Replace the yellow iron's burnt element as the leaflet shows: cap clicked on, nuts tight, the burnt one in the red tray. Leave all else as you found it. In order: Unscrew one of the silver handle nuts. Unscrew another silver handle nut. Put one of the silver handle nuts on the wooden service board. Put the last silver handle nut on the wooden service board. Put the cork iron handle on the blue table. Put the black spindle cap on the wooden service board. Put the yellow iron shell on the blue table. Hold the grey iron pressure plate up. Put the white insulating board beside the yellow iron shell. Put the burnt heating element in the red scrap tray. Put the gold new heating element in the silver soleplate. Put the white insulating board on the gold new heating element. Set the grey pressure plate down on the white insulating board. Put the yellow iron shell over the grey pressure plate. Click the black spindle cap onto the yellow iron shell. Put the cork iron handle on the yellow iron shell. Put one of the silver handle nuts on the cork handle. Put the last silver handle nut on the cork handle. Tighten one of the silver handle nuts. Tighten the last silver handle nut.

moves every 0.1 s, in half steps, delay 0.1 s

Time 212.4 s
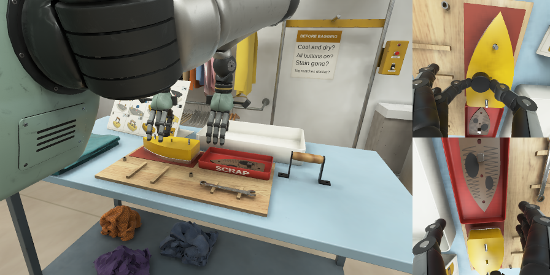C522 R521576451499600499469499405126t500427645i523571647m500571647r477571647e537480383 L469578463504600500530499595026t500522644i523422645m500478646r477420645e399484433

R529496487e505494493 L520508517
R514496493 L506506508
hold
hold
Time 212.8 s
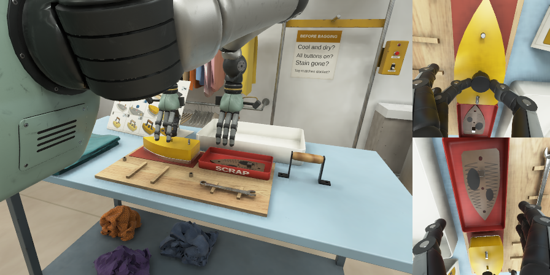C522 R527576449499600499469498405126t500427645i523571647m500571647r477571647e540479380 L474579466504600500530499595026t500522644i523422645m500478646r477420645e408486430

hold
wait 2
R495498498
hold
hold
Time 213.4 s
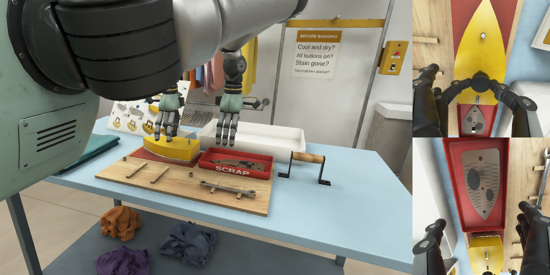C522 R527576449499600499469498405126t500427645i523571647m500571647r477571647e540479380 L474579466504600500530498595026t500522644i523422645m500478646r477420645e408486430

R497496499
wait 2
Ri500502499r500502499
Rt500499500i500510497m500501500r500510496
Rt500498500i500521490m500502500r500520491
Rt500497500i500523488m500502500r500523488
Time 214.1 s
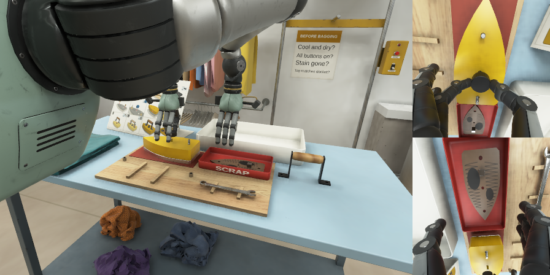C522 R526576449499600499469498405126t500427645i523572646m500571647r477572646e540479380 L474579466504600500530498595026t500522644i523422645m500478646r477420645e407486430

Ri500518489m500502500r500522487
Ri500511492r500515490
Ri500507495
Ri500505496
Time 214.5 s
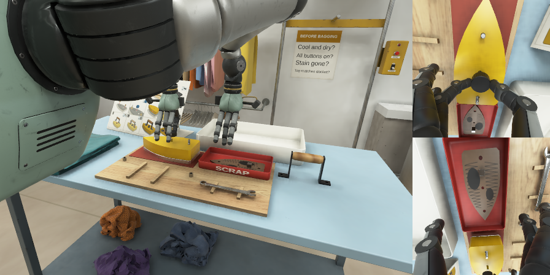C522 R526576449499600499469498405126t500424645i523596634m500574647r477600632e540479380 L474579466504600500530498595026t500522644i523422645m500478646r477420645e407486430

hold
R506498495t500504500i500503498m500496500 L496500497
R524498490t500507500m500493500 L494502496501500502500
R547498483t500510500m500490500 L494506496
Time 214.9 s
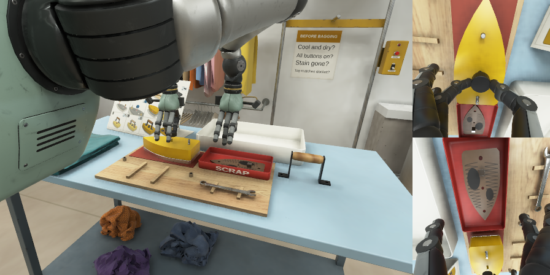C522 R527576449499600499469498405126t500425645i523602630m500573647r477602629e540479380 L474579466504600500530498595026t500522644i523422645m500478646r477420645e407487430

R568498475t500511500m500490500 L496506496499500503500
R581498470t500510500m500489500 L496508497499500503500
R592498469t500508500m500490500 L496508497
R596498467t500506500m500490500 L495510498
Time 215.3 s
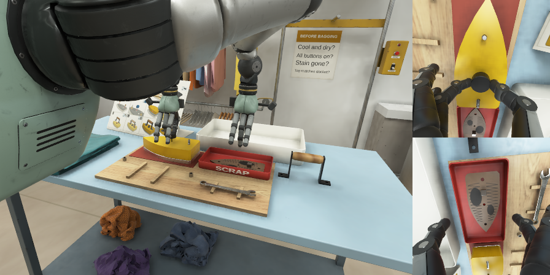C522 R538576445499600499469498405109t500435645i523603629m500562647r477602629e546479374 L473581466502600500530499595026t500522644i523422645m500478646r477420645e409488430

R593496466t500506500m500490500 L495512498
R593496466t500506499m500490499 L496510497
R596498467t500507499m500489499 L497504499
R592498469t500508500m500489500 L497500499
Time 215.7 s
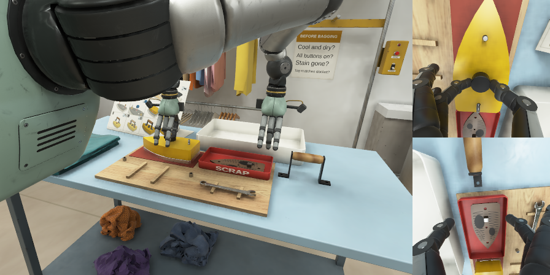C522 R562576438499600499469498405087t500444645i523603629m500549647r477602629e551480368 L473584466502600500530499595026t500522644i523422645m500478646r477420645e409489430

R586498470t500508500m500489500
R573496472t500509500m500495500
R560496476t500509500m500495500
R546496484t500509500m500496500
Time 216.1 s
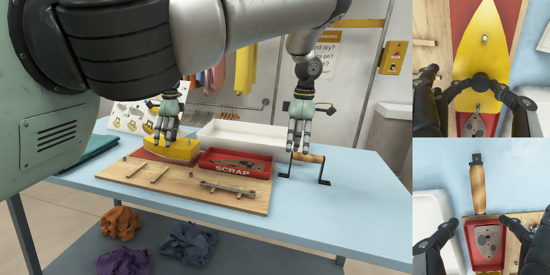C522 R580576433499600499469498405070t500451645i523603629m500538647r477602629e553482366 L473584466502600500530499595026t500522644i523422645m500478646r477420645e409489430

R532496488t500509500
R518498491t500501500m500499500
R506498495t500508499i500498501m500486498r500498502
Rt500501500i500499500m500499500r500500499
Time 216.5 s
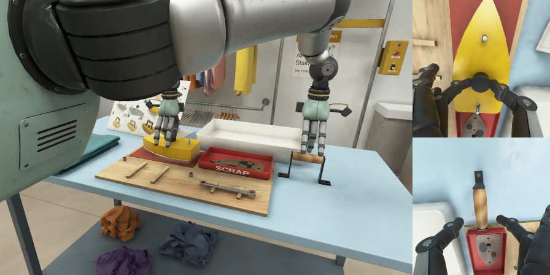C522 R589576430499600499469498405056t500460645i523603629m500534647r477602629e553484367 L473584466502600500530499595026t500522644i523422645m500478646r477420645e409489430

Rt500505500
Ri500502499
R496508497r500504497 L496500497
R498526496r500504496 L496506497
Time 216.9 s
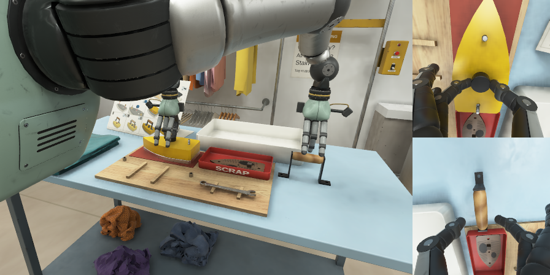C522 R590576430499600499469498405050t500464645i523602629m500532646r477599632e553484367 L473584466502600500530499595026t500522644i523422645m500478646r477420645e409489430

R498538496e501540511 L496510497
R497536499r500501499e501542511 L497510499
R496532497 L497510499
R497524499 Lt500472487m500545474r500501500
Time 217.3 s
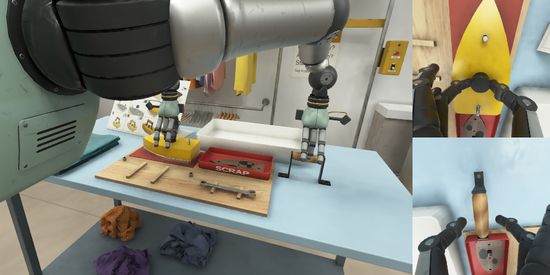C522 R590583430499600499469498405050t500465645i523603629m500533647r477603629e554490368 L473585466502600500530499595026t500521644i523422645m500478646r477420645e409490430

R497516499 L496508497
hold
Lr500501500
hold
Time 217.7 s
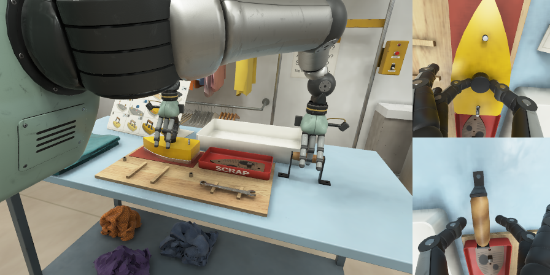C522 R590587430499600499469498405050t500465645i523603629m500533647r477603629e554492369 L473585466502600500530499595026t500522644i523422645m500478646r477421645e409490430

hold
Rt500504500m500497500
Rt500505500m500495500
Rt500505500
Rt500505500m500495500
Rt500506500m500495500
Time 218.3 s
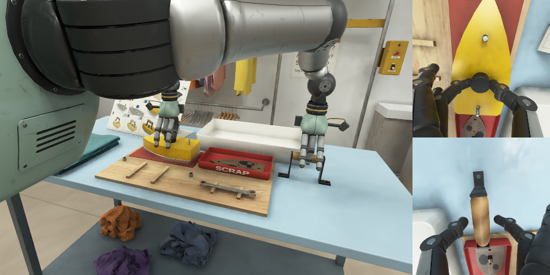C522 R590587430499600499469499405043t500468645i523603629m500529647r477603629e554492369 L473585466502600500530499595026t500522644i523422645m500478646r477422645e409490430

Rt500506500m500495500
Rt500506500m500495500
Rt500506500m500495500
Rt500506500m500495500
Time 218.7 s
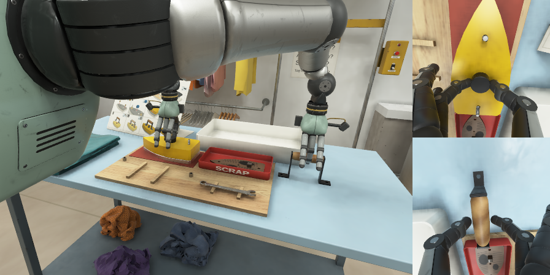C522 R590587430499600499469499405032t500474645i523603629m500524647r477603629e554492369 L473585466502600500530499595026t500522644i523422645m500478646r477422645e409490430

Rt500506500m500495500
Rt500506498i500499501m500491497r500499501
Rt500517493i500496503m500473488r500495504
R497492499t500528486i500494505m500458476r500494505
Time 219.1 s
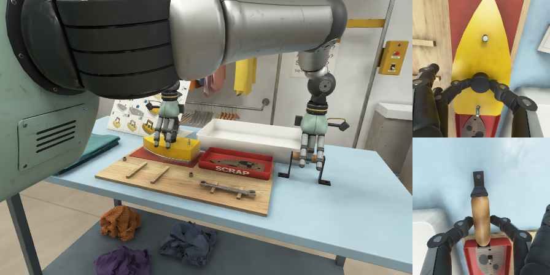C522 R590587430499600499469499405026t500478646i523603629m500522647r477602629e554492369 L473585466502600500530499595026t500522644i523422645m500478646r477422645e409490430

R497482499t500530484i500494505m500456472r500494505
R497472499t500531484i500494505m500455472r500494505
R496464497i500494505r500494505
R496446497t500529485i500493505r500493505
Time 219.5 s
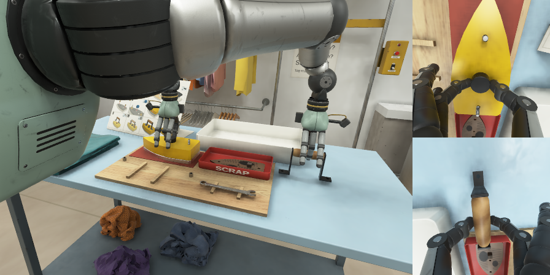C522 R590583430499600499469499405022t500480644i523596635m500520646r477595635e554491368 L473585466502600500530499595026t500522644i523422645m500478646r477422645e409490430

R496430497i500493505r500493505
R496424497
R496428497i500496503r500496502
R496440497
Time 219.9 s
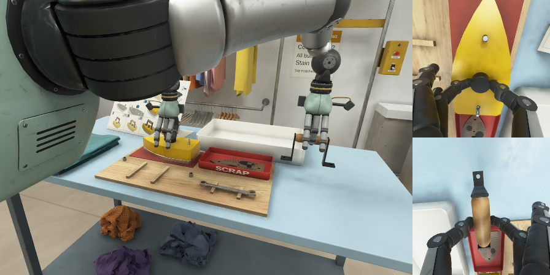C522 R590569430499600499469499405022t500480644i523589640m500520646r477588640e553484367 L473585466502600500530499595026t500522644i523422645m500478646r477422645e409490430

R495456498500500500500i500499500
R495474498i500501499r500496502
Rr500495503
hold
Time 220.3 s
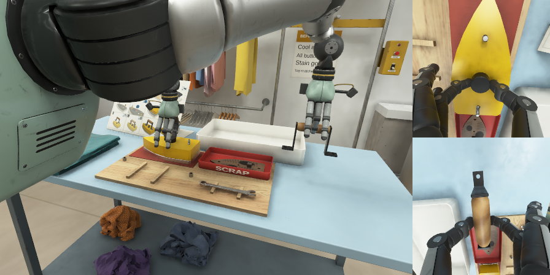C522 R590561430499600499469499405022t500480644i523585643m500520646r477585642e552479368 L473585466502600500530499595026t500522644i523422645m500478646r477422645e409490430

hold
hold
L496502497t500474488m500542476
L496496497t500480492i500502501m500535483r500501501
L496494497t500486496m500527489r500502501
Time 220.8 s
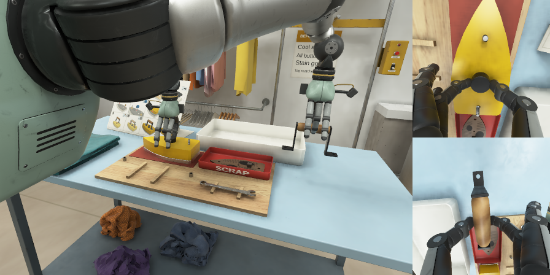C522 R590562430499600499469499405022t500480644i523584643m500520646r477581644e551479368 L473585466502600500530500595026t500522644i523422645m500478646r477422645e409490430

R496496497 L496492497t500490498m500520493
L497492499t500492498m500516495r500501500
L497492499t500493498i500499500m500513496r500499500
L497492499t500494498m500511496
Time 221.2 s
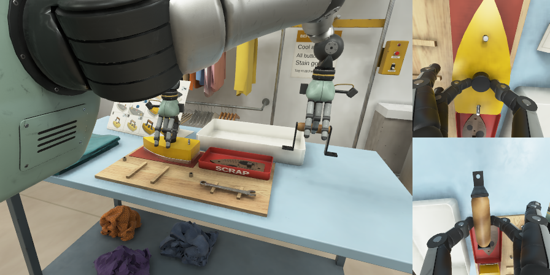C522 R590561430499600499469499405022t500480644i523584643m500520646r477581644e551479368 L473585466502600500530500595028t500524645i523424646m500478646r477424646e409490430

Lt500495499m500510497r500498499
Lt500496499i500498499m500509497r500498499
Li500496498m500509497r500496498
R492498497 Lt500497499m500506498
R475498504 Lt500499500i500499500m500502500r500501500
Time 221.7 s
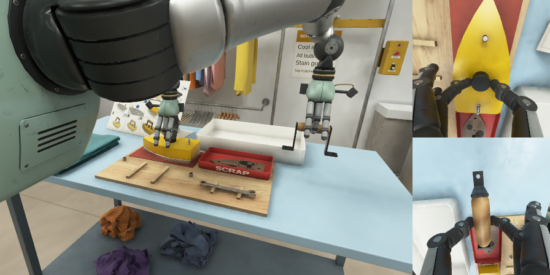C522 R590561430499600499469499405022t500480644i523584643m500520646r477581644e551479368 L473584466502600500530499595030t500524645i523421644m500477646r477420644e409489430

R454498510 L497498499t500501500i500503501m500500499r500503501
R427496519 Lm500500499
R407496525 L496498497m500500499
R396498530498500501500e487492513 L496488497t500502500
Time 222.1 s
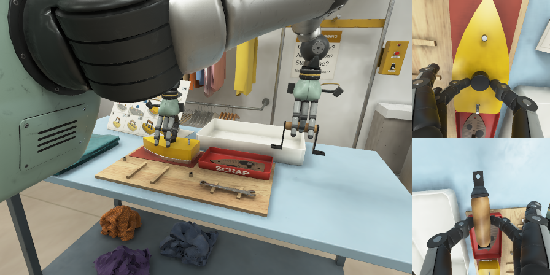C522 R581562433499600499469499405022t500480644i523584643m500520646r477581644e552478366 L473584466502600500530499595032t500524645i523422645m500474646r477422645e409489430

R391498533e476482523 L496476496t500504500m500498500
R389498534e472482528 L488466495t500508500i500492496m500494500r500492496
R388498532e472490532 L475466490t500509500i500483491m500492501r500484491
R390496531e465490538 L448478481i500485492
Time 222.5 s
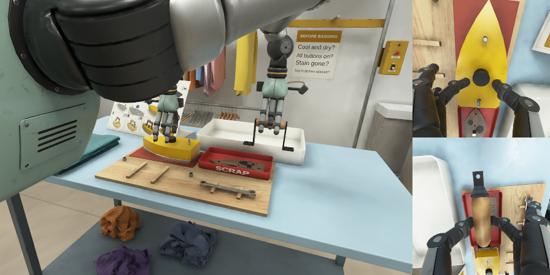C522 R559562440499600498469498405022t500480644i523584643m500520646r477581644e549474368 L472580466502600500530499595037t500528645i523422645m500473646r477422645e407487430

R388496532499500503500e458486541 L422492474i500487491m500497500r500487492
R389496534e456492545 L406498469498498501500i500489492r500490493
R389496534e454498546 L402498467i500491493r500492494
R393500532 L402500467i500493495r500494495
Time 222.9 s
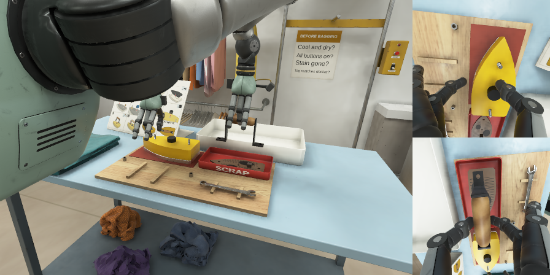C522 R533561447499600497469497405022t500480644i523584643m500520646r477581644e541471376 L456577460502600500530499595049t500534645i523402633m500467647r477403634e390482435

R391498533e440498550 L403500468500498500500r500496496e406492509
R391498533498498501500e431490550 L413510470e420498502
R390496531e428496548 L426524473i500499499
R391498533e427506546 L448538481
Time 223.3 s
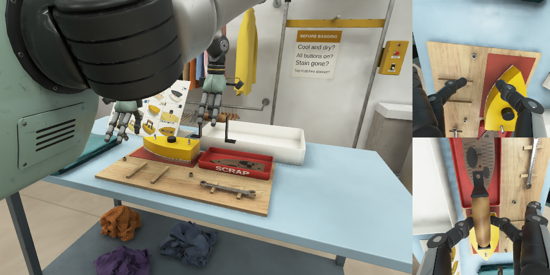C522 R509561454498600496470496405022t500480644i523584643m500520646r477581644e529470385 L436579453502600501529499596050t500535645i523398630m500467646r477398629e369481437

R394498534 L470544490498498501500
R401498530 L488538495r500500501
R406498527 L496528496
R420498523 L498514496r500500501
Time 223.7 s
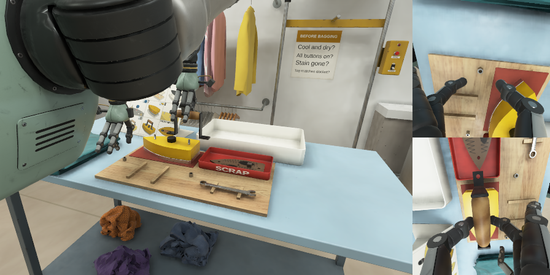C522 R486561461498600496469496405022t500480644i523584643m500520646r477581644e513471394 L431588452502600500528500596050t500535645i523398629m500467646r477397629e363485438

R433498518501500502500
R454500510 L501498497
R471504506 Lr500499499
R486504503
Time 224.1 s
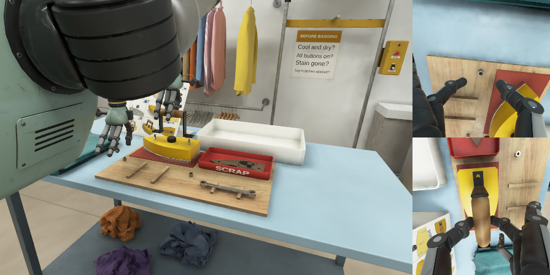C522 R473562465498600496469495405022t500480644i523584643m500520646r477581644e501473398 L430589452502600500528500596050t500535645i523398629m500467646r477399631e363487438

hold
Rm500454471
hold
hold
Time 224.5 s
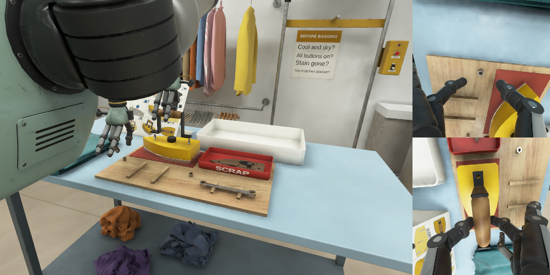C522 R472562466498600496469496405022t500480644i523584643m500520646r477581644e499474399 L430589452502600500528500596050t500535645i523398629m500467646r477399631e363487438

hold
R502498495 L503498496
R504498494
hold
R503498496 L501498497
hold
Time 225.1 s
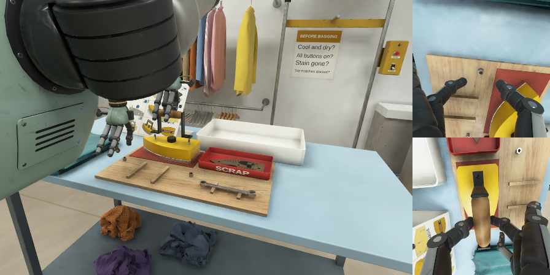C522 R472562465498600496469496405022t500480644i523584643m500520646r477581644e500474399 L431589452502600500528500596050t500535645i523398629m500467646r477399631e363487438

hold
R502502495 Lt500496500m500503500
R502506495 L501498497500502500500t500493500m500507500
R502508495 Lt500489500m500510500
R501510497 L501502497500500500500t500498500m500501500
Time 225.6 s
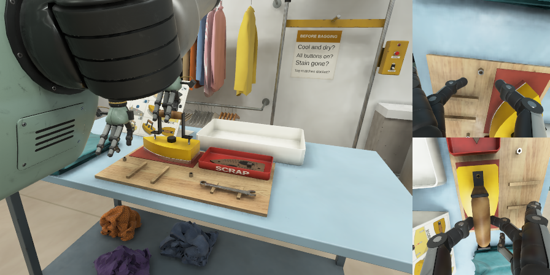C522 R473563465498600496469496405022t500480644i523584643m500520646r477581644e500475399 L431589452502600500528500596048t500533645i523398629m500468646r477399631e364487438

R501512497 L499516498500496500500t500495499i500503502m500505499r500501500
R500514496 L498534496t500498500i500500499m500501500r500499499
R500518496 L500538496500498500500t500494500i500499499m500505500r500498498
R501518497 L503534496
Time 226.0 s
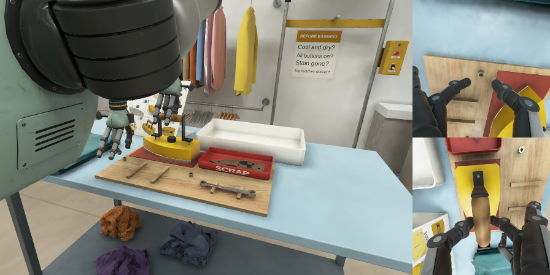C522 R473566465498600496470496405022t500480644i523584643m500520646r477581644e501476399 L431593451502600499527500596034t500527645i523400631m500475646r477401632e364489439

R501510497 L501530497t500499500m500501500
L499522498t500496499i500503503m500505499r500499499
R500498496 L499512498t500499500i500500501m500501500r500497497
L501502497t500498500m500502500
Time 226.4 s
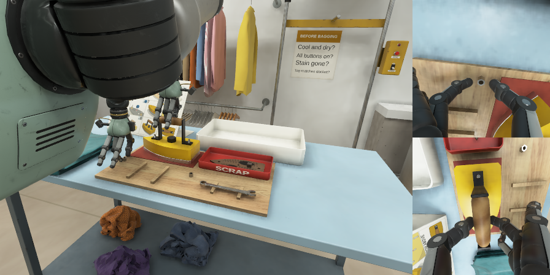C522 R473569465498600496469495405022t500480644i523584643m500520646r477581644e501478400 L431599451502600499527500596028t500523645i523397629m500478646r477400632e365493439

Lt500501500
Lt500501500r500497498
Rt500522490i500504498m500463480 Lt500498500r500497497
Rt500508498i500501499m500486496 L501498497500498500500t500495500m500504500r500497497
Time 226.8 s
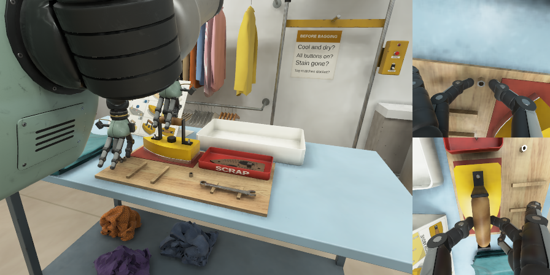C522 R473569465498600496469496405022t500480644i523584643m500520646r477581644e501478400 L431600451502600500527500596025t500522645i523398630m500480646r477401632e365494439

Rt500499500i500499500m500500501
Ri500499501m500501500 Lt500495500m500504500
Rt500500499i500497502 Lt500495500m500504500
Rt500500499m500500499 Lt500495500m500504500
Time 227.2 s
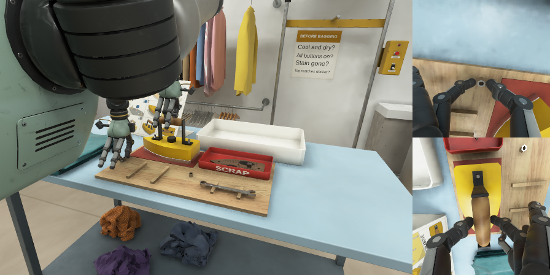C522 R473569465498600496469496405027t500478645i523585643m500523647r477581644e501478400 L431600451502600500526500597016t500517645i523399630m500483646r477398629e365494439

R501496497t500497499i500503499m500502499r500504498 Lt500495500m500504500
R501484497t500492500i500509494m500506499r500510494 Lt500495500m500504500
R502470495t500487500m500510499r500512493 L501498497t500498499m500502499
R504454489t500489501i500511492m500509500r500511493e494470492 L501494497t500495498i500501500m500508497r500503502
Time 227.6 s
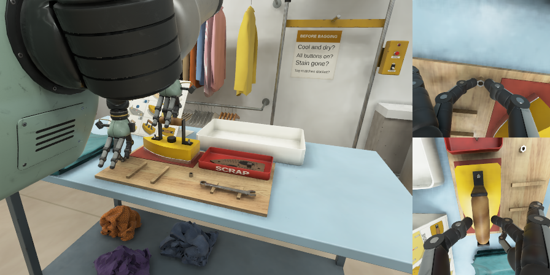C522 R473567465498600496469496405034t500474644i523587641m500526646r477586641e501477400 L431600451502600500526500597010t500514645i523399630m500486647r477398629e365494439

R510448479r500510493e503456483 L501486497t500492496i500504503m500513494r500506505
R526464449t500497501i500513489m500502501e545456470 L501480497t500491496i500507506m500514494r500506505
R541484417502500499500t500499500r500505496 L501474497t500491496i500506505m500514494r500506505
R550496399r500504496 L501464497i500504503r500506505
